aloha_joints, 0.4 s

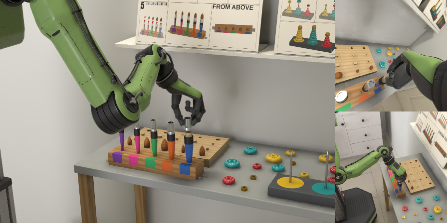R joints -5 31 115 -88 58, 429 -366 172, 0 0 -100, 65 -76 0, 15, tips 15 31 124, 24 61 125, 7 61 125, -10 42 56. Torso joints 861. Base. Camera -969 -985 707, 85 42 -31, 43 -90 -3
[-0.086, 0.540, 2.005, -1.528, 1.013, 0.16, 0.015, 0.031, 0.124, 0.024, 0.061, 0.125, 0.007, 0.061, 0.125, -0.010, 0.042, 0.056, 0.861, 0.000, 0.000, 0.000]

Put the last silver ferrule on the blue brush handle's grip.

[-0.086, 0.537, 1.981, -1.501, 1.008, 0.00, 0.017, 0.052, 0.117, 0.022, 0.050, 0.122, 0.006, 0.052, 0.122, -0.010, 0.042, 0.057, 0.861, 0.000, 0.000, 0.000]
